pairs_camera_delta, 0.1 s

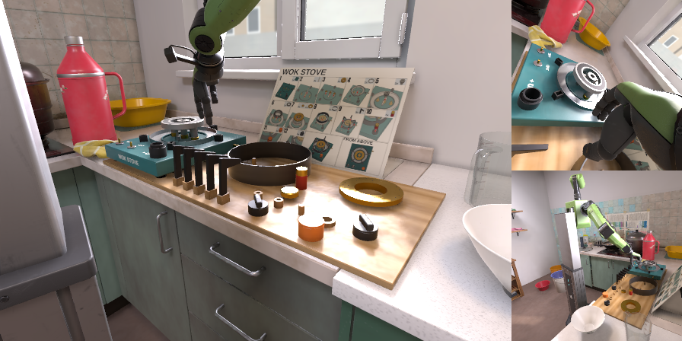R -125 -137 760, 7 90 44, -31 -40 87, 50, tips 15 14 124, 23 79 125, 6 79 125, -10 41 66. Base. Camera 1097, -2 -94 -35

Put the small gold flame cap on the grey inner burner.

position x=+30 y=+30 z=-22 rotation rx=-3.8 ry=-4.3 rz=-0.5 grip=+1 thumb thumb_x=+0 thumb_y=+0 thumb_z=+0 index index_x=+0 index_y=+0 index_z=+0 middle middle_x=+0 middle_y=+0 middle_z=+0 ring ring_x=+0 ring_y=+0 ring_z=+0
